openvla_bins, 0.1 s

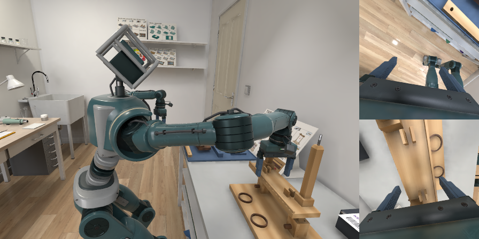R 345 197 662, -4 96 27, -100 -2 -8, 100. L -132 37 1235, -3 96 28, 44 26 -86, 110. Base. Camera 514, 3 -96 -28

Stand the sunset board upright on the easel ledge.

124 121 126 128 128 128 231 128 128 128 128 128 128 255 128 128 128
